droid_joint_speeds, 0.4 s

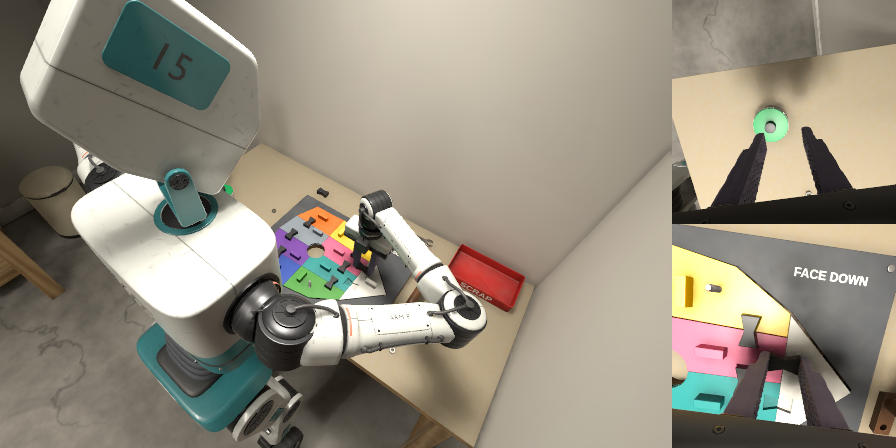R joints 75 43 -82 112 -101 91 65, 413 -168 42, 0 0 -100, 5 -100 0, 37. L joints 102 80 -96 114 95 -95 -52, 378 390 137, 0 -1 -100, 100 6 0, 46. Torso joints 390. Base. Camera -92 -421 882, 52 38 -76, 63 -78 5

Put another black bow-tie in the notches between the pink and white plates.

[0.04, 0.01, 0.03, 0.04, 0.03, 0.04, 0.02, 0.79, 0.00, 0.01, 0.00, 0.01, 0.00, 0.00, 0.00, 0.64, 0.001, 0.000, 0.000, 0.000]
